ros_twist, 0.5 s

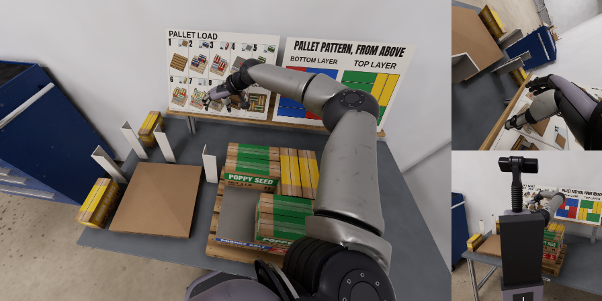R 630 -214 336, 21 -5 -98, 50 87 6, 74, tips 12 -4 105, 18 82 105, 4 83 105, -11 83 102. Base. Head -23 53. Camera 120 -31 787, 56 -23 -80, -39 -92 0

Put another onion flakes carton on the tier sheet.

twist: {linear: {x: 0.000, y: 0.000, z: 0.000}, angular: {x: 0.00, y: 0.00, z: 0.00}}
gripper: {position: 0.074}
thumb: {thumb_x: 0.000, thumb_y: 0.000, thumb_z: 0.000}
index: {index_x: 0.000, index_y: 0.000, index_z: 0.000}
middle: {middle_x: 0.000, middle_y: 0.000, middle_z: 0.000}
ring: {ring_x: 0.000, ring_y: 0.000, ring_z: 0.000}
cmd_vel: {linear: {x: 0.241, y: 0.184}, angular: {z: 0.262}}
head: {pan: 0.00, tilt: 0.00}
